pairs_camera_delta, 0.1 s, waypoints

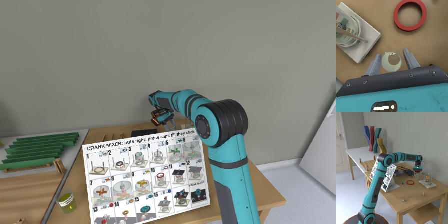R 29 117 965, 43 89 17, -53 40 -75, 60. Base. Camera 1393, -1 -88 -47

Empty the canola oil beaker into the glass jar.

position x=-2 y=-44 z=-24 rotation rx=-0.1 ry=-0.2 rz=-0.1 | base forward=+0 left=+0 turn_left=+0.0
